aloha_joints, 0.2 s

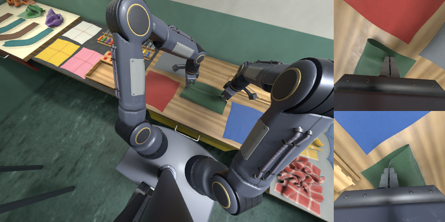R joints -40 46 -35 94 6 51 120, 486 -98 878, 0 0 -100, -93 37 0, 2. L joints -7 36 7 100 -30 53 151, 469 136 879, 0 0 -100, 88 47 0, 2. Torso joints 474. Base. Head 30 66. Camera 25 30 1464, 35 20 -92, 50 -87 0
[-0.123, 0.628, 0.124, 1.741, -0.526, 0.928, 2.643, 0.02, -0.700, 0.799, -0.611, 1.645, 0.107, 0.882, 2.102, 0.02, 0.474, 0.000, 0.000, 0.000, 0.519, 1.154]

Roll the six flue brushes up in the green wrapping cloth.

[-0.150, 0.637, 0.083, 1.723, -0.497, 0.925, 2.772, 0.03, -0.715, 0.822, -0.648, 1.631, 0.151, 0.889, 2.223, 0.03, 0.474, 0.000, 0.000, 0.000, 0.519, 1.154]
